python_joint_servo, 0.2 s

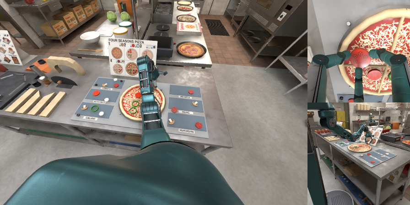R joints -31 51 70 -26 -90 -144, 601 256 86, 0 0 -100, -98 22 0, 45, tips 0 -29 152, 30 17 152, -25 14 152. Torso joints 626. Base. Head 23 55. Camera 96 28 650, 53 22 -82, 39 -92 0
arm.servo_j([-0.540, 0.886, 1.230, -0.456, -1.573, -2.515])
arm.gripper.move(0.045)
arm.move_thumb(0.000, -0.029, 0.152)
arm.move_index(0.030, 0.017, 0.152)
arm.move_middle(-0.025, 0.014, 0.152)
torso.move(0.626)
base.move(0.000, 0.000, 0.000)
head.move(0.402, 0.959)

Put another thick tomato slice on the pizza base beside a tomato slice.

arm.servo_j([-0.639, 0.881, 1.234, -0.493, -1.597, -2.462])
arm.gripper.move(0.030)
arm.move_thumb(0.000, -0.026, 0.152)
arm.move_index(0.025, 0.016, 0.151)
arm.move_middle(-0.022, 0.012, 0.151)
